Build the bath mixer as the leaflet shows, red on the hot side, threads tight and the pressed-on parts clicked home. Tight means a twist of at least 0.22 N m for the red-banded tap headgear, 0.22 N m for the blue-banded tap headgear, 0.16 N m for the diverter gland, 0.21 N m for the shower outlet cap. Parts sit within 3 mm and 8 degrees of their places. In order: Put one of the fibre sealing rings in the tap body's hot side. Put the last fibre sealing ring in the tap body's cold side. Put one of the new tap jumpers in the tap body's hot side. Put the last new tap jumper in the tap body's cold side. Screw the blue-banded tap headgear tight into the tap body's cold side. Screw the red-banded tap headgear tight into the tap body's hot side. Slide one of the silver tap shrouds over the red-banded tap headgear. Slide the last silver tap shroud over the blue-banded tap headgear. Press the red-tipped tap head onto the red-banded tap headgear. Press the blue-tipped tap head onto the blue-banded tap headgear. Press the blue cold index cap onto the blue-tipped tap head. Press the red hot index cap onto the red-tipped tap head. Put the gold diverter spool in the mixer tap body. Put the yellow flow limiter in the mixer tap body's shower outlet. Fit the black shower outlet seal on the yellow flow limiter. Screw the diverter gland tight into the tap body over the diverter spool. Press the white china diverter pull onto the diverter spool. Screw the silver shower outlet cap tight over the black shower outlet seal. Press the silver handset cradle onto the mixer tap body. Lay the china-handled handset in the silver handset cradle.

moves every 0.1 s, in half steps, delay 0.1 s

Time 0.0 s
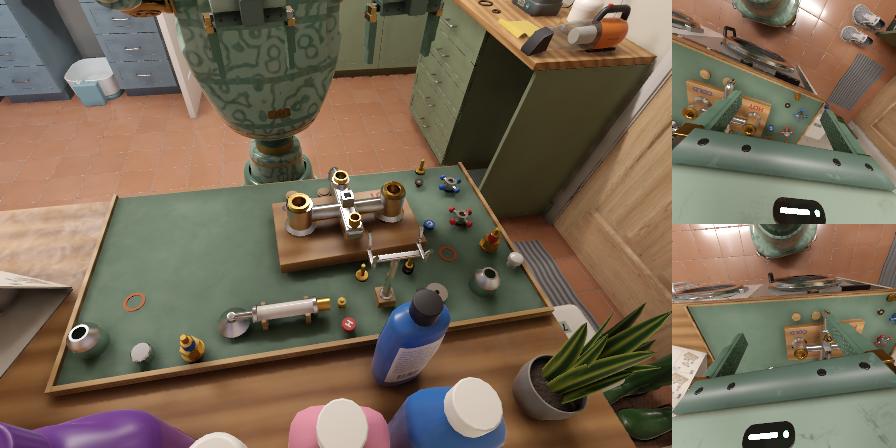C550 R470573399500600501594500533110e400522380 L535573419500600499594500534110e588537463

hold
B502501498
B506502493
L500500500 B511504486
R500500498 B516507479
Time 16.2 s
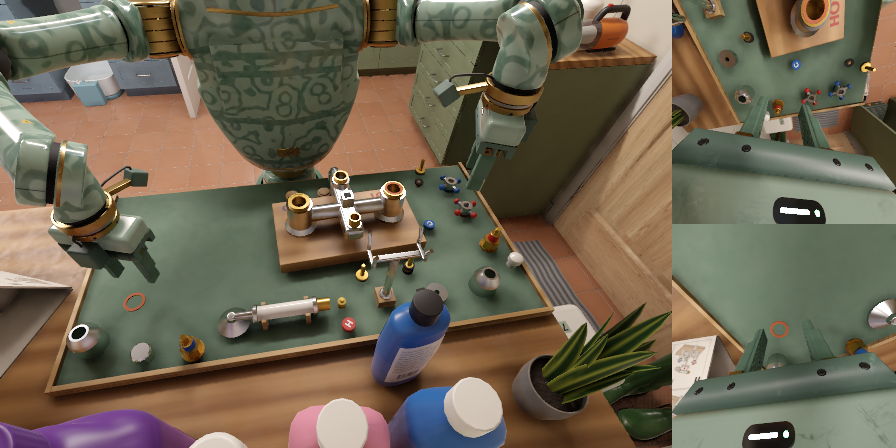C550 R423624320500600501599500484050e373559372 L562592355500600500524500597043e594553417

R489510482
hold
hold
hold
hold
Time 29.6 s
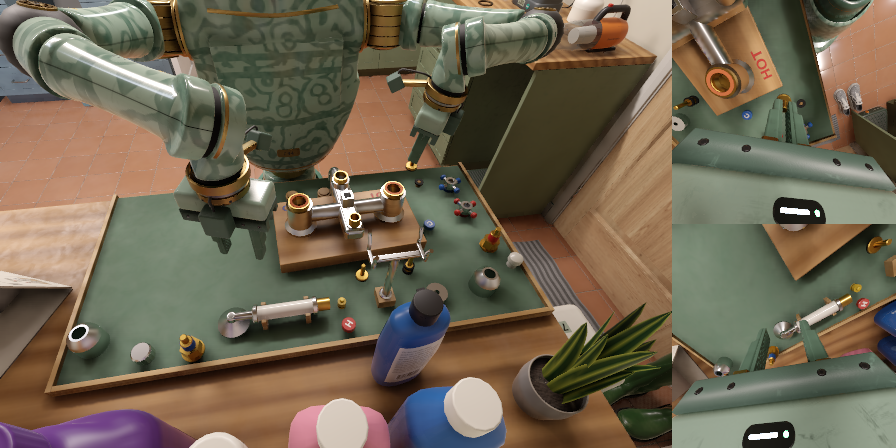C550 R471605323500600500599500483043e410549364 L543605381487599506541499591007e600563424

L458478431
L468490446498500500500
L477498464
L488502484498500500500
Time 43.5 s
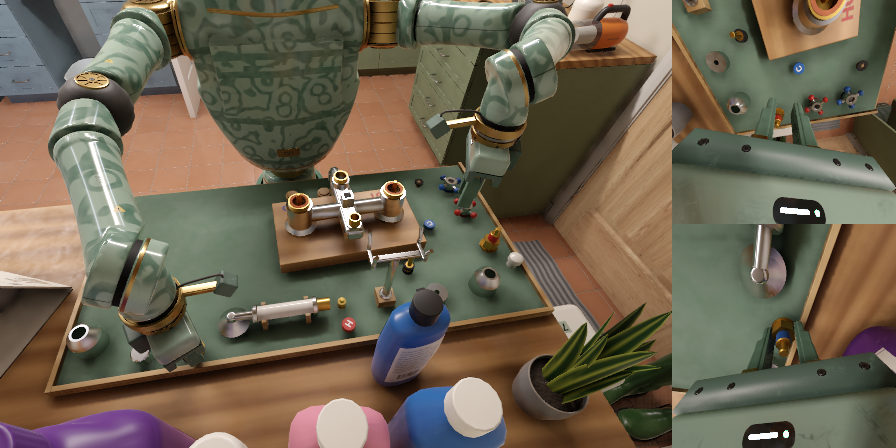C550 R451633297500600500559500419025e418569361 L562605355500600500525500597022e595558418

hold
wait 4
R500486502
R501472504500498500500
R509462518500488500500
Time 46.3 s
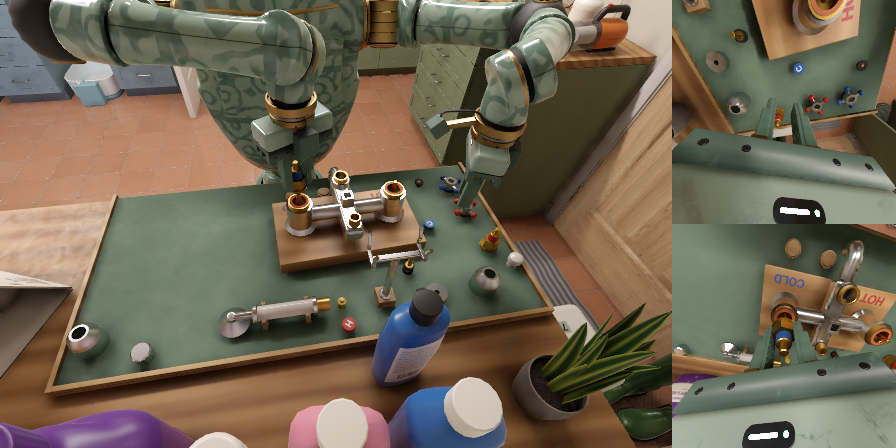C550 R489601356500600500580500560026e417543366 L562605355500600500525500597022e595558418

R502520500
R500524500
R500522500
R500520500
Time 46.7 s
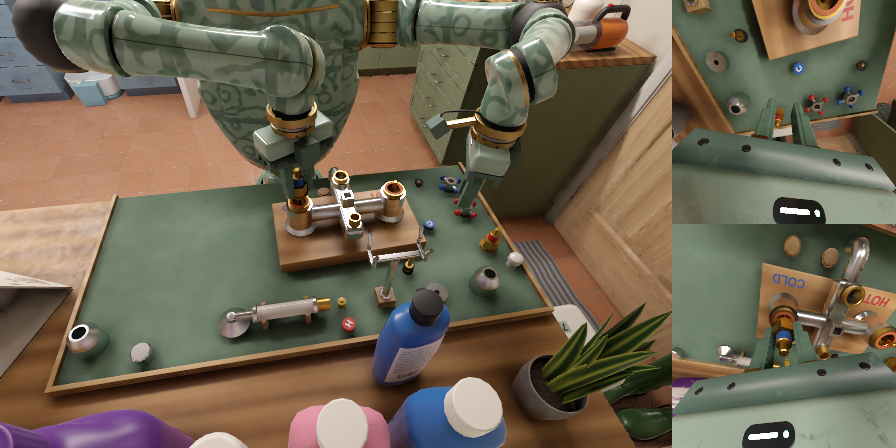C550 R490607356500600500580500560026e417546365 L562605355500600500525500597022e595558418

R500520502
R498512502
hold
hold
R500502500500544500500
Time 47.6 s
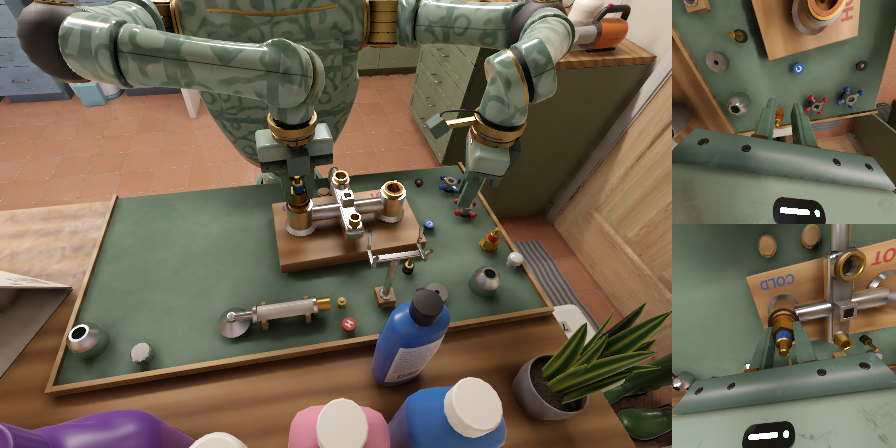C550 R489609356500600500600500493026e417549364 L562605355500600500525500597022e595558418

R500502500500606498500
R500502500502606498500
R500502500502606498500
R500502500500606498500
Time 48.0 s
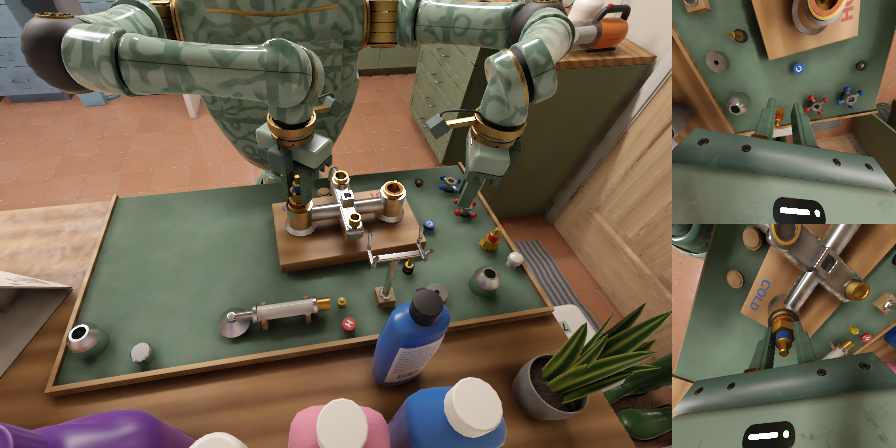C550 R489609356500600500566500425026e416552363 L562605355500600500525500597022e595558418

R500502500500606498500
R500502500500606498500
R500502500500606498500
R502502500500606498500e501530494
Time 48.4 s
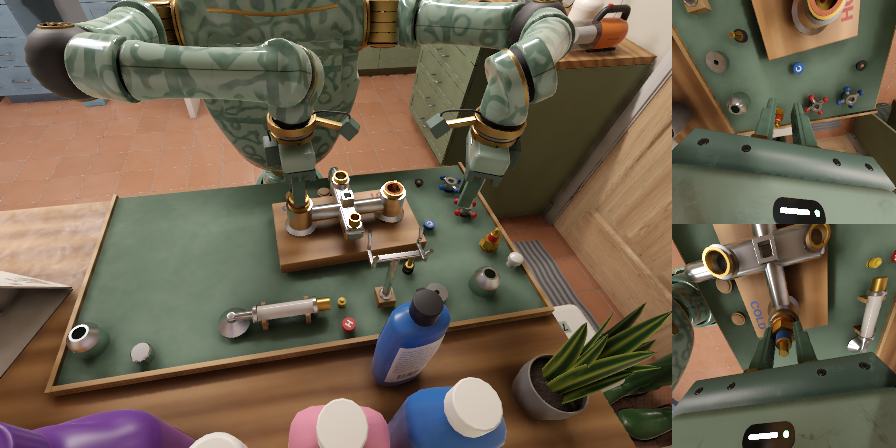C550 R489609356500600500504500400026e416555362 L562605355500600500525500597022e595558418

R502502500500606498500
R502502500500606498500
R502502498500606498500
R502502498500606498500
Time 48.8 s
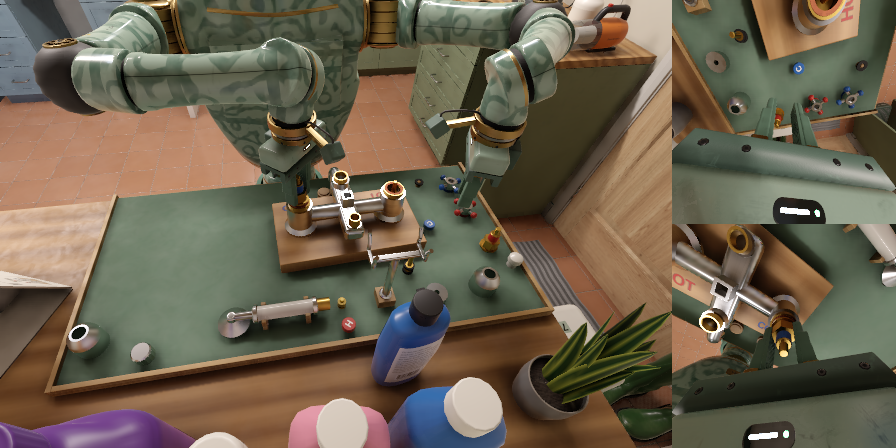C550 R489609356500600500432500427026e417560361 L562605355500600500525500597022e595558418

R502502498500606498500
R502502498500606498500
R500502498500606498500
R501502496500606498500e502534498
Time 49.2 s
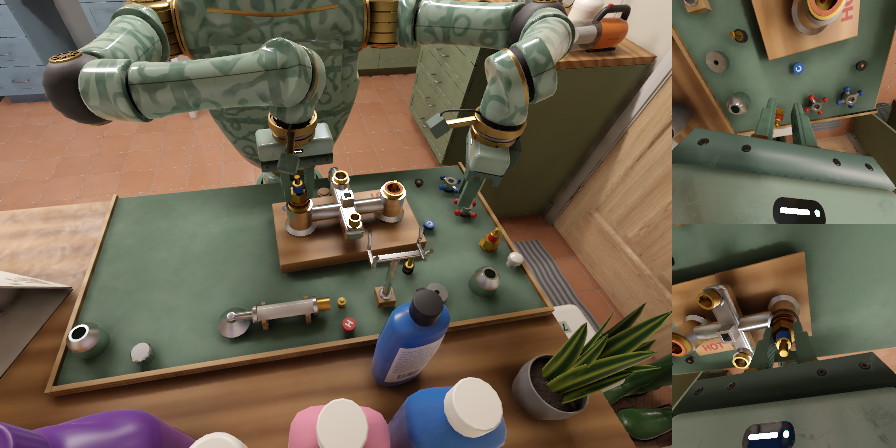C550 R489609357500600500400500496026e417564361 L562605355500600500525500597022e595558418

R501502496500606498500
R501502496500608498500
R501502496498608498500
R501502496498606498500 L500500500
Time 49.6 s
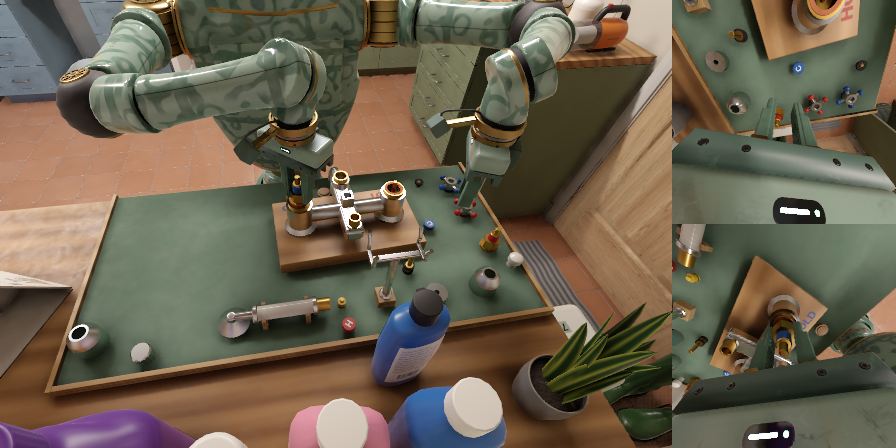C550 R490609357500600501427499568026e419570361 L563605355500600500525500597022e595558418

R501502496500606498500e500514500
R501502496500606498500e496504499
R501502496498598498500
R499502496498562498500
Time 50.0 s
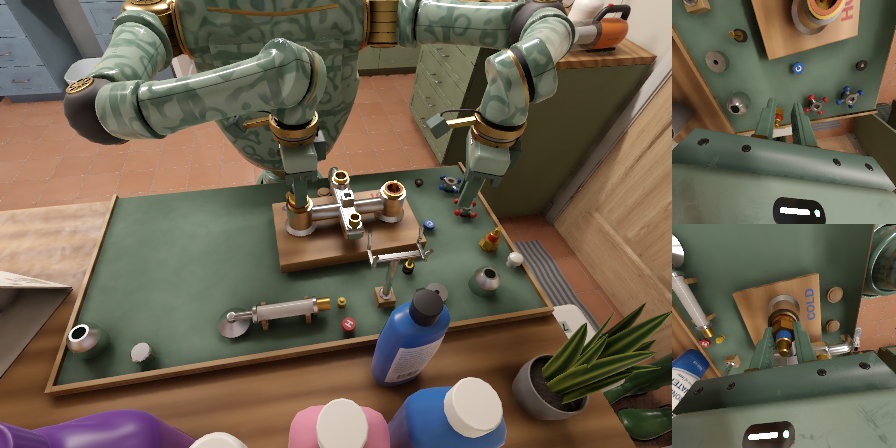C550 R490609356500600501496499600026e419572361 L562605355500600500525500597022e595558418

R498500498498524498500
hold
hold
R500502498498502498511
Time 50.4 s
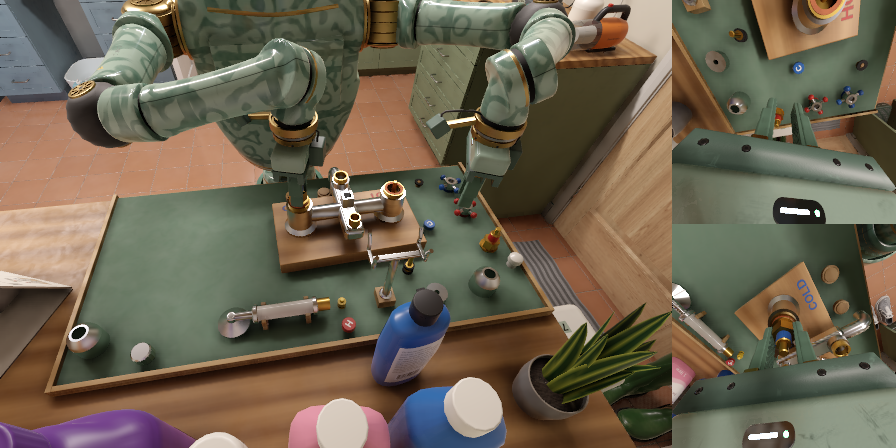C550 R490609356500600501514499599026e419572361 L563605355500600500525500597022e595558418

hold
R498500500500492498500
R500498502500454500500
R500498502498416500500
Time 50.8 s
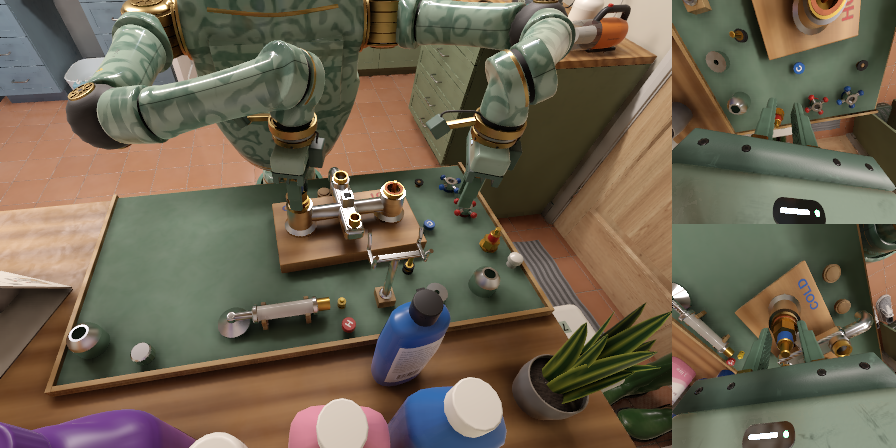C550 R489610356501600501508499600037e419572361 L563605355500600500525500597022e595558418

R500498502498398500500
R498498502498394500500
R498498502500392500500
R500498502500392500500
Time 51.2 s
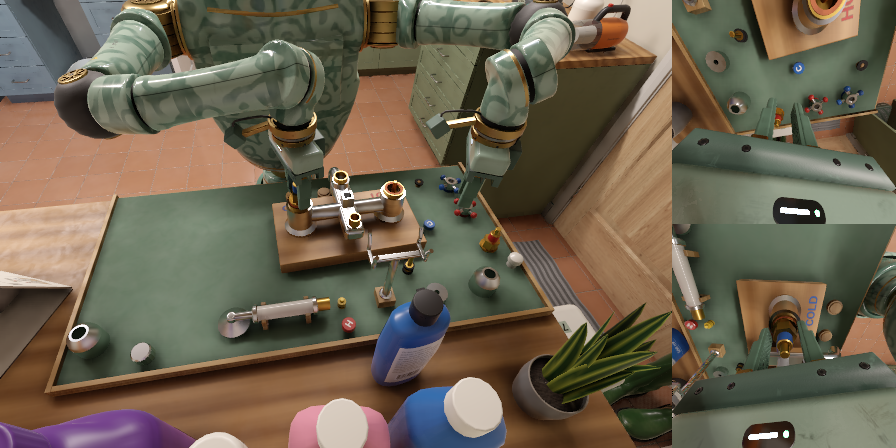C550 R489610356501600500429500571037e417566361 L563605355500600500525500597022e595558418

R500498500498394500500
R500498500498394500500
R498498502500392500500e498484502
R498498502500392500500
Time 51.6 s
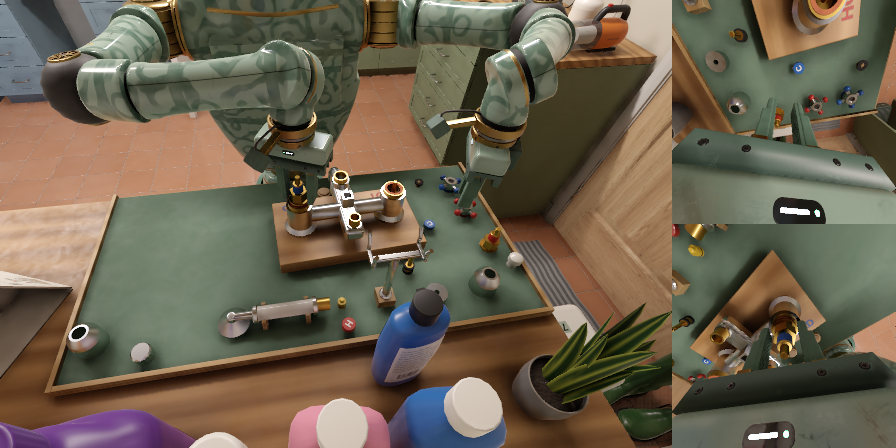C550 R489609356501600500400501508037e416561361 L563605355500600500525500597022e595558418

R500500502498394500500
R500498502498394500500
R500498502500392500500
R500498500500392500500
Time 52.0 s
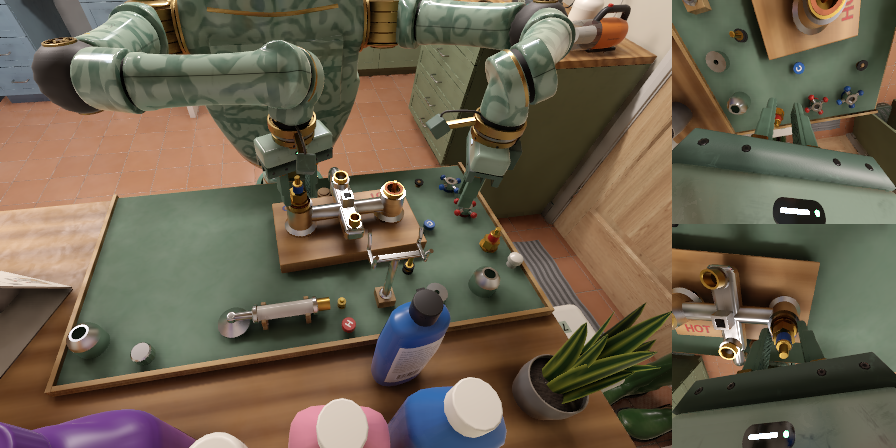C550 R489609356500600500425500434037e416556362 L563605355500600500525500597022e595558418

R500498500500394500500
R500498500498394500500
R500498500498394500500
R500498502500392500500
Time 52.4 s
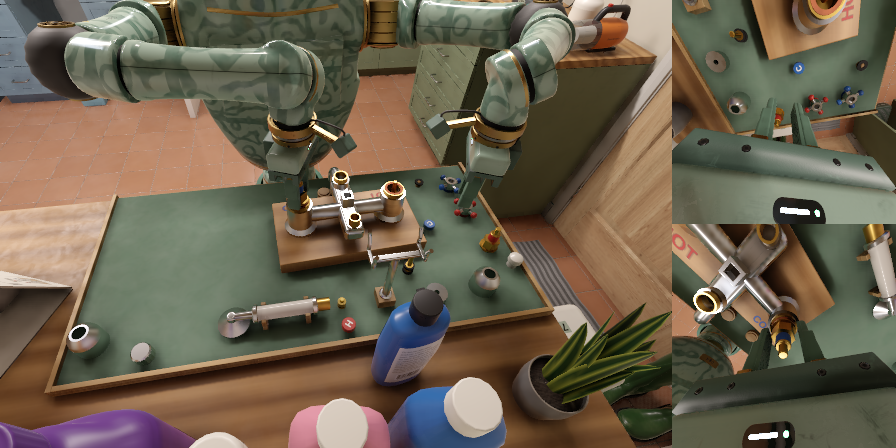C550 R489609356500600500496500400037e416552363 L563605355500600500525500597022e595558418

R500498502500392500500
R500498500500394500500e496496501
R500498502500394500500
R500500500500392500500
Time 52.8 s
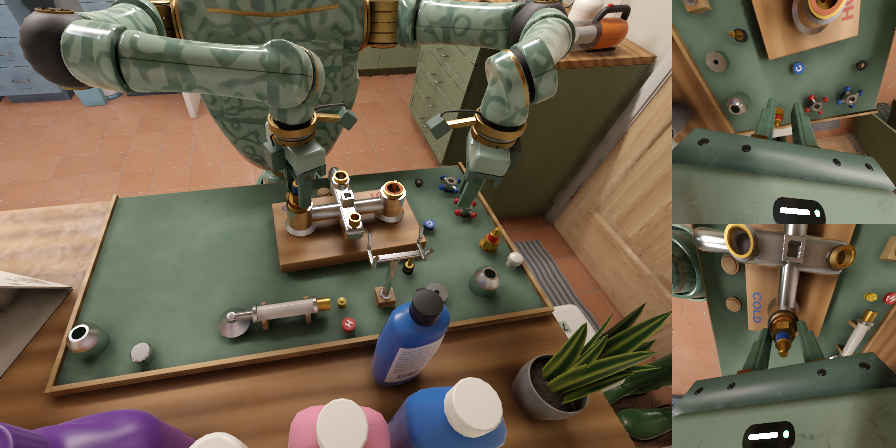C550 R489609356500600500569500428037e416550363 L563605355500600500525500597022e595558418

R500498500500392500500
R498498502500394500500
R500498502498394500500
R500500502498400500500
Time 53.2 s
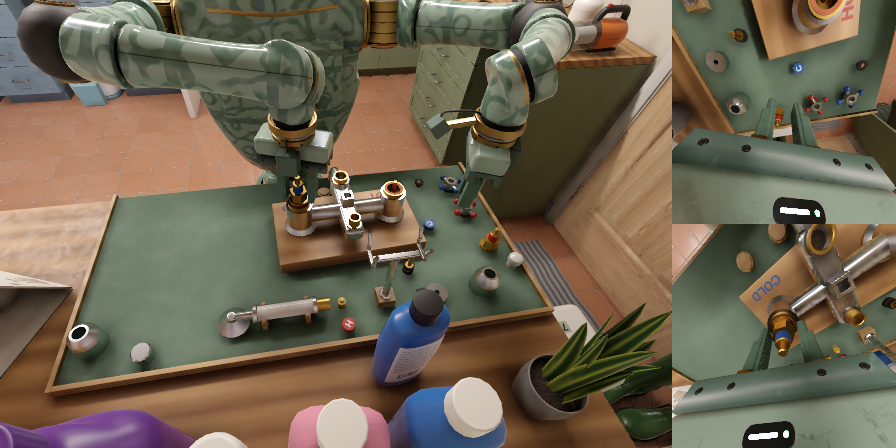C550 R489609356500600500600500510037e417547364 L563605355500600500525500597022e595558418

R500498502500438500500
R500498502500478500500
R500500500500496500500
R500500500500500500463
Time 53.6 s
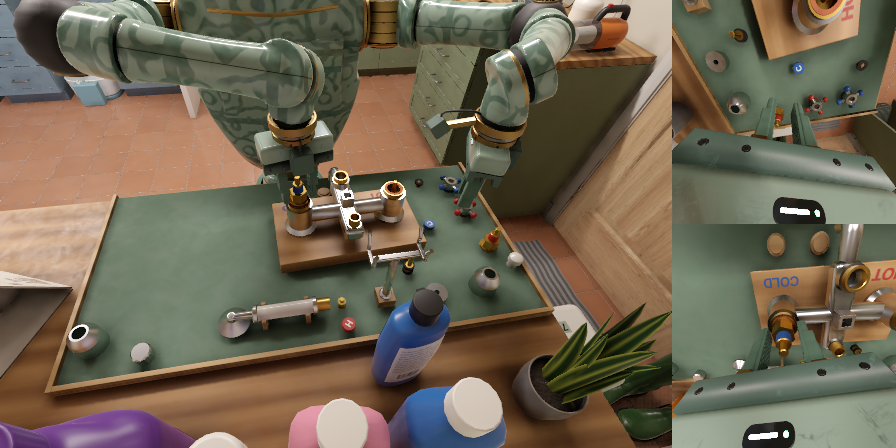C550 R489609356501600500593500537037e417546365 L563605355500600500525500597022e595558418

hold
hold
R500498502
R500498502500508500500
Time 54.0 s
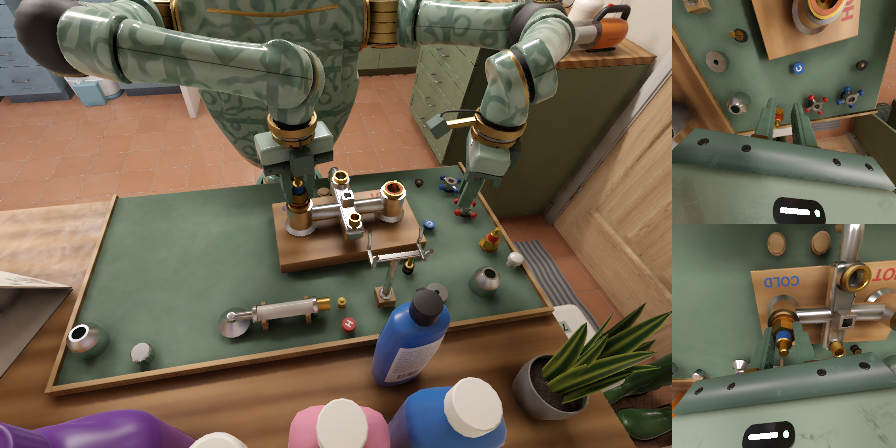C550 R489609356500600500593500537026e417546365 L562605355500600500525500597022e595558418

R500500502500544500500
R500500502500582500500
R500500502502600500500
R500500502502604500500
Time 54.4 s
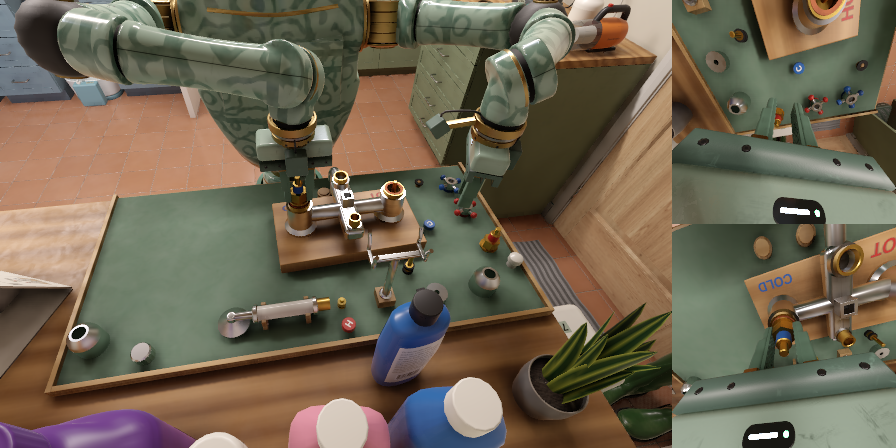C550 R489609356500600500600500497026e417547364 L562605355500600500525500597022e595558418

R500500502502606498500
R500500502502606498500e495516495
R502500502502604500500
R502500500500604500500
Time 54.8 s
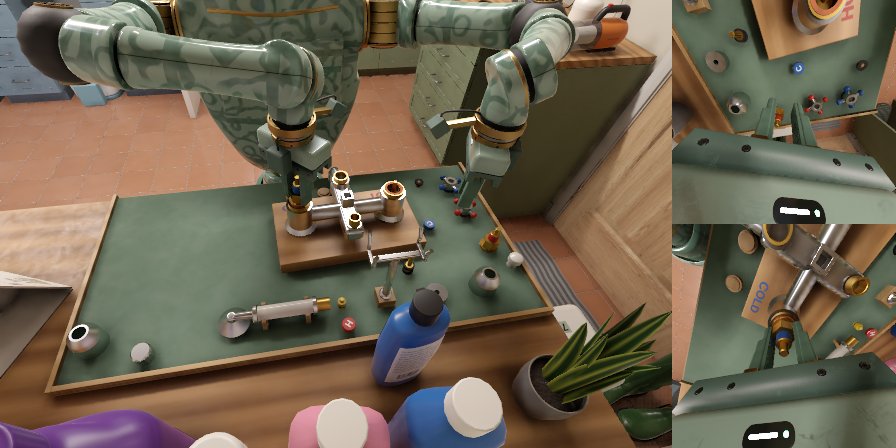C550 R489609356500600500561500420026e416550363 L562605355500600500525500597022e595558418

R502500500500604498500e497518495
R502500500500604498500
R502500500500604498500
R502500500500606498500
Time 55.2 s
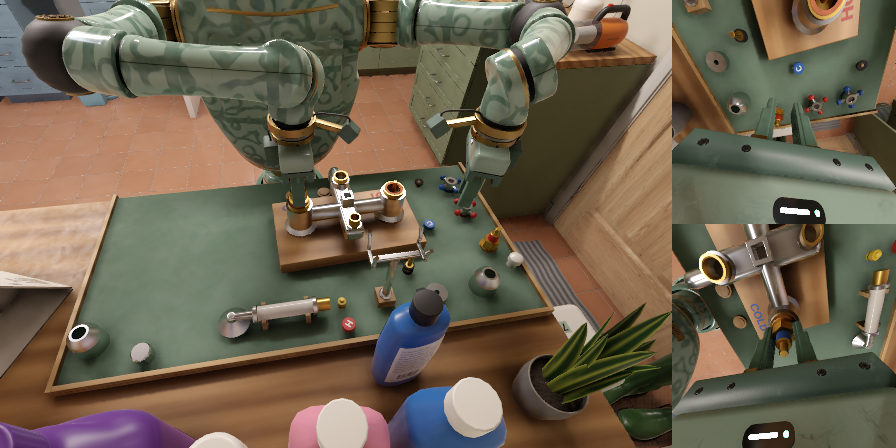C550 R489609356500600500497500400026e416553363 L562605355500600500525500597022e595558418

R502500498500606498500
R502500498500604498500e501528494
R502500498500604498500
R502500498500604498500
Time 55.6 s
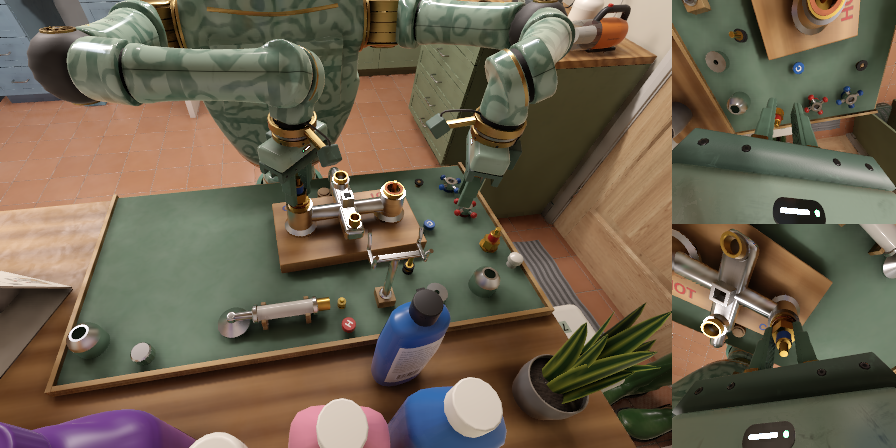C550 R489609356500600500427500432026e416557362 L562605355500600500525500597022e595558418

R500500498500604498500
R500500498500606498500
R501498496500606498500
R501498496500604498500
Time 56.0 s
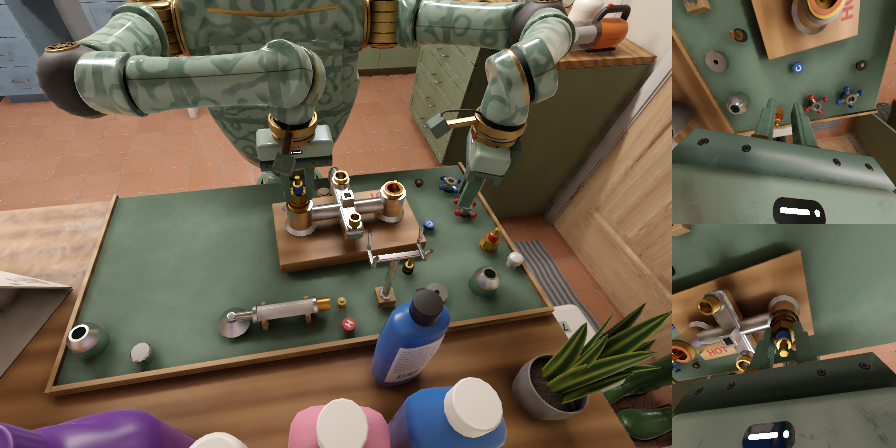C550 R489609356500600500400500504026e417561361 L563605355500600500525500597022e595558418

R501498496500604498500
R501498496500606498500
R501498496500606498500
R499498496498598498500e502530498
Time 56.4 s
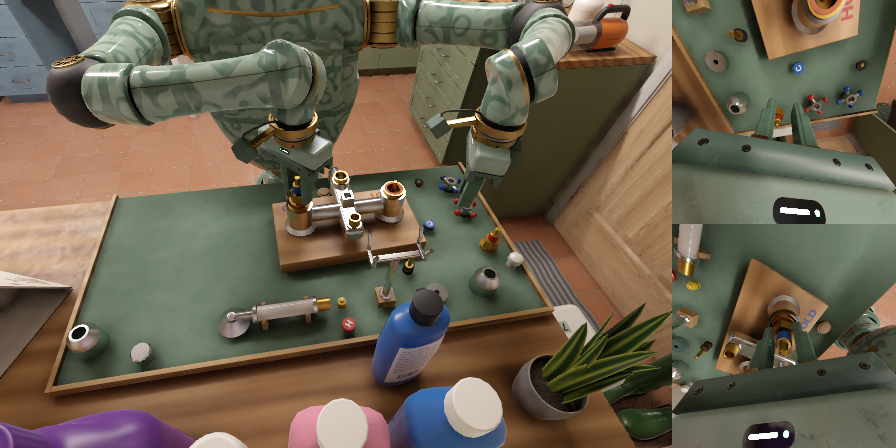C550 R489610356500600501432499573026e418565361 L563605355500600500525500597022e595558418

R499498496498560498500
R498498498498522498500
hold
hold
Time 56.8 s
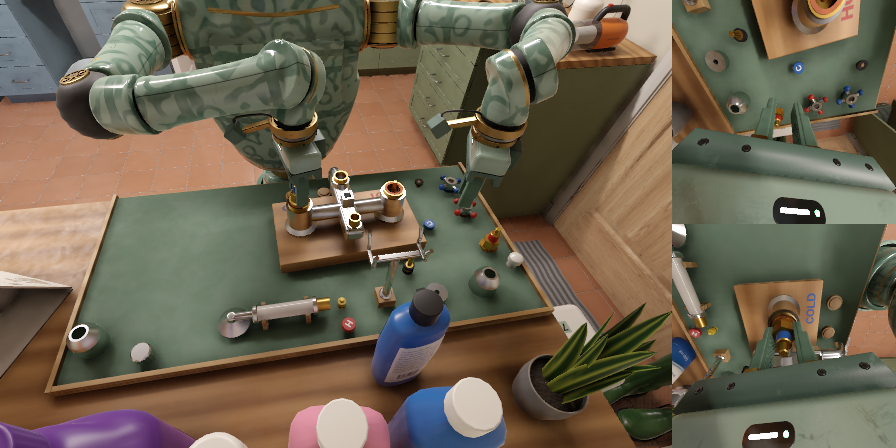C550 R490610356500600501463499593026e418568361 L563605355500600500525500597022e595558418

R498498498498500498511
hold
hold
R500500500500498500500
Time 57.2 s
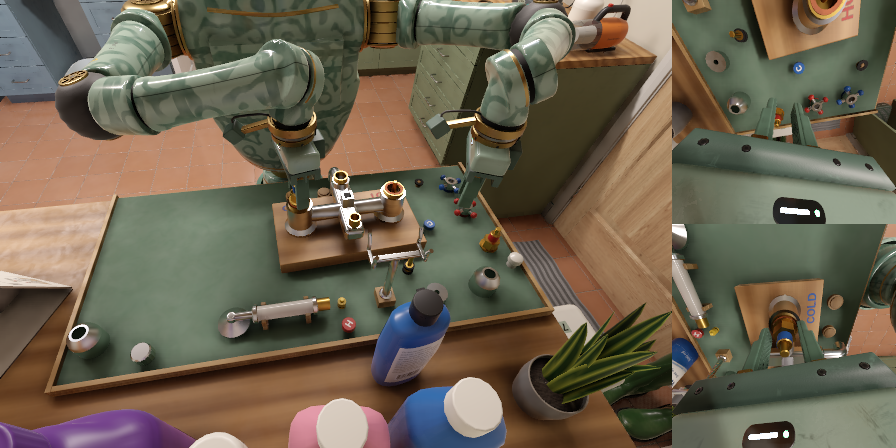C550 R489609356501600500464500593037e417569361 L562605355500600500525500597022e595558418

R500500500500492500500
R500498500500458500500
R500498502500420500500
R500498502498402500500
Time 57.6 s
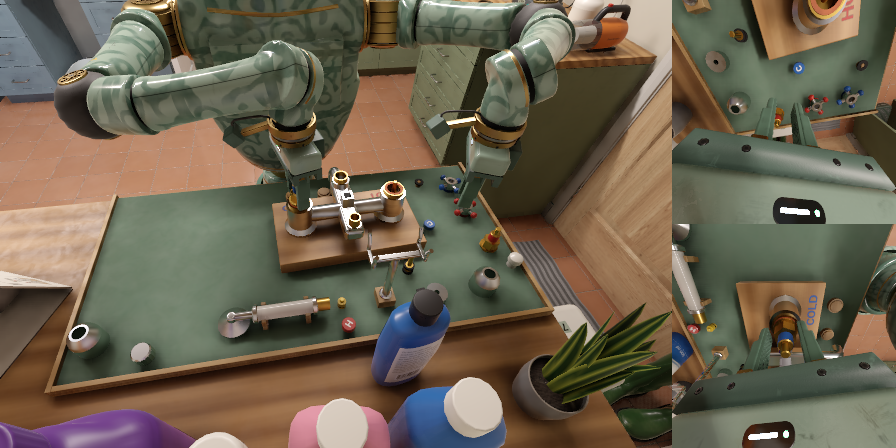C550 R489609356501600501444500583037e417566361 L562605355500600500525500597022e595558418

R500498502498398500500
R498500502500398502500
R500500502500400500500
R500498502500400500500
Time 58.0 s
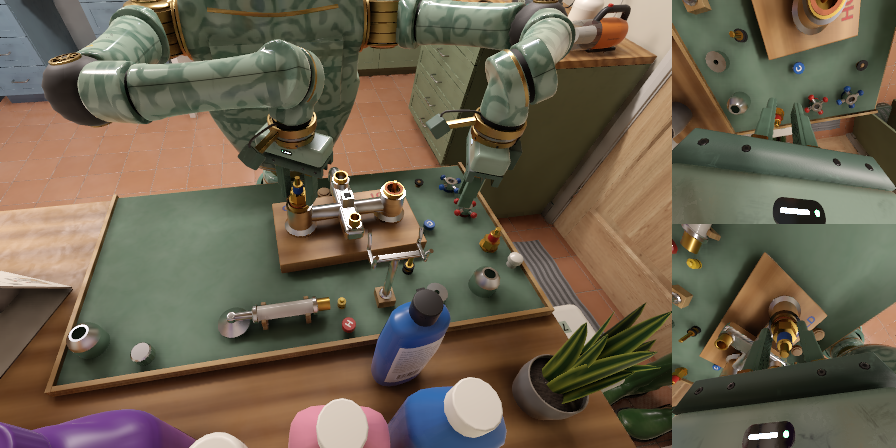C550 R489610356500600500401500513037e417561361 L563605355500600500525500597022e595558418

R500498502498398500500
R500498502498398500500
R500498502500400500500
R500498500500400500500e498492502
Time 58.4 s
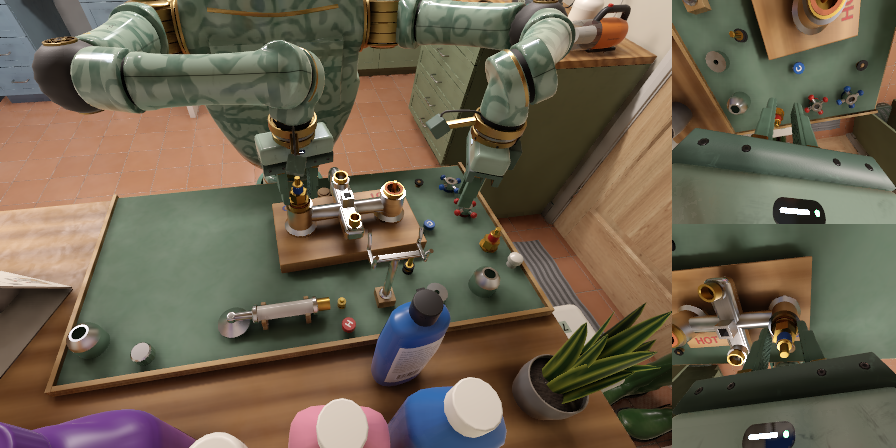C550 R489609356500600500414500448037e416556362 L563605355500600500525500597022e595558418

R500500500500398500500
R500498502500398500500
R500498502498400500500
R500500502500400500500
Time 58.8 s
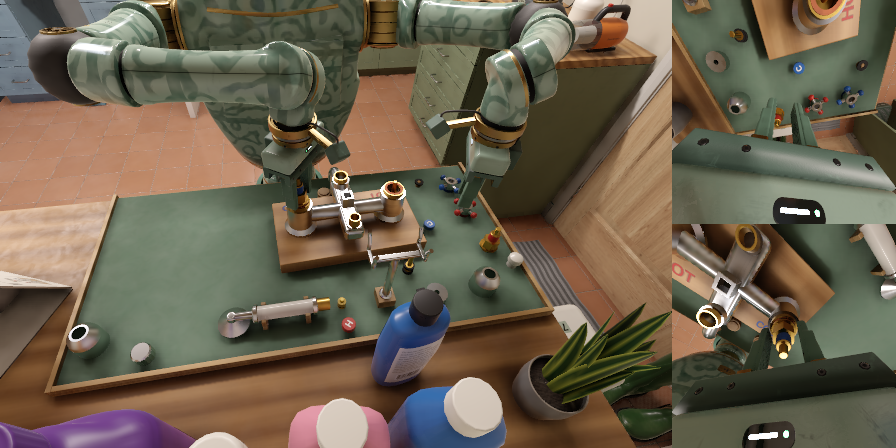C550 R490609356500600500474500404037e416554362 L563605355500600500525500597022e595558418

R498498500500398500500
R498498500500398500500
R500498502500400498500
R500498502500400500500
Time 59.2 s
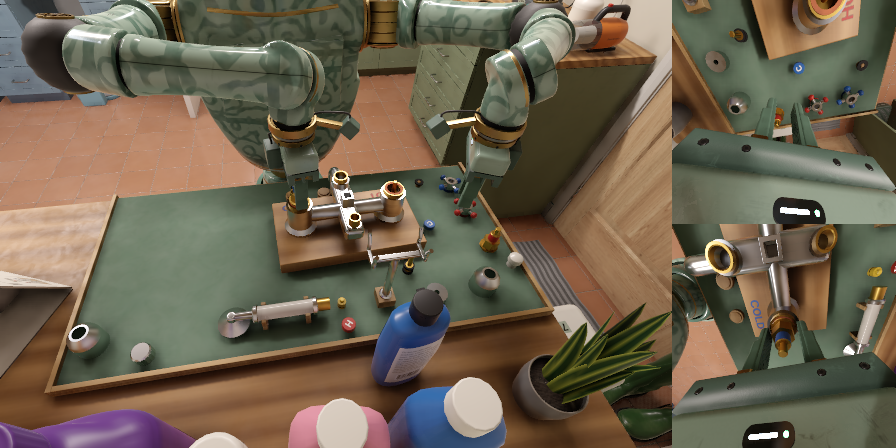C550 R489609356500600500555500417037e416550363 L563605355500600500525500597022e595558418

R500500500498398500500
R500500502500398500500
R500498502500406500500
R500498502500442500500
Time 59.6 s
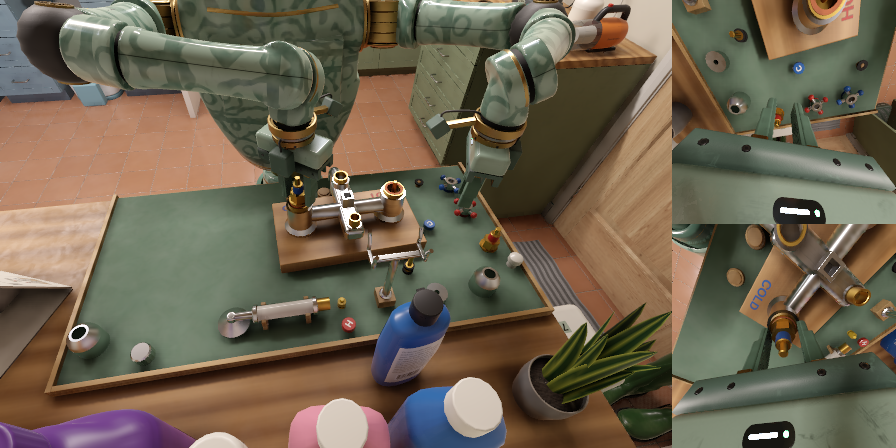C550 R489609356500600500597500476037e417547364 L563605355500600500525500597022e595558418

R500498500500480500500
hold
R500500502500500500463
hold
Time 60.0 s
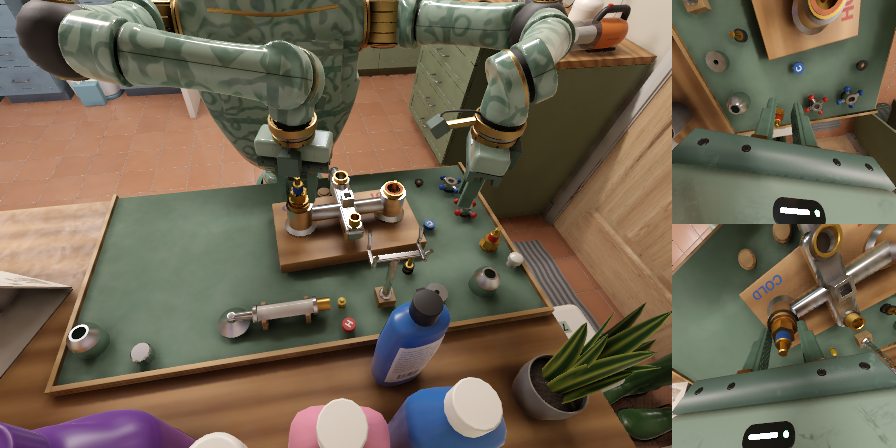C550 R489609356500600500599500485036e417547364 L563605355500600500525500597022e595558418

hold
hold
R500498502500508500500
R500500502500542500500
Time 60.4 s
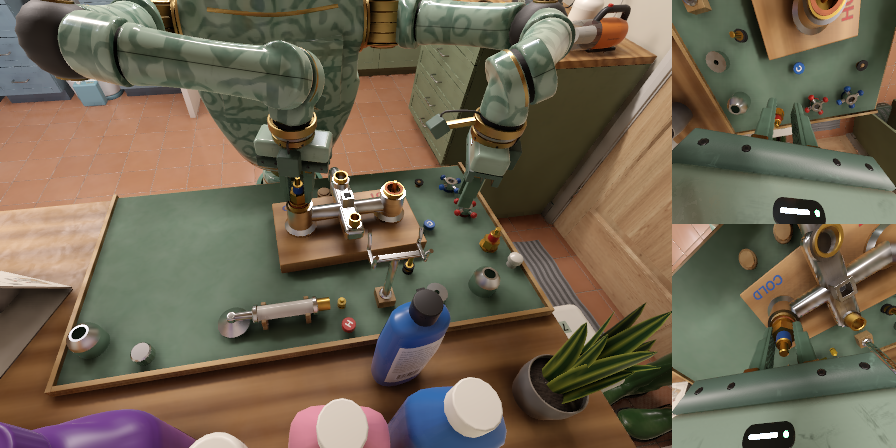C550 R489609356500600500599500483025e417547364 L562605355500600500525500597022e595558418

R500500502500580500500
R500500500500598500500e497516495
R500500500500602500500
R500500500500602500500
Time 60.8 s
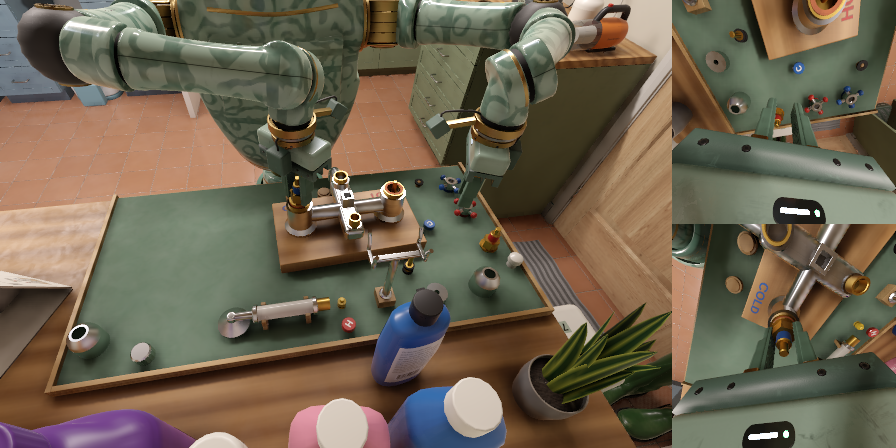C550 R489609356500600500567500426026e416550363 L562605355500600500525500597022e595558418

R500500500500602500500
R500500500500600500500
R502500500500600500500
R502500500502602500500
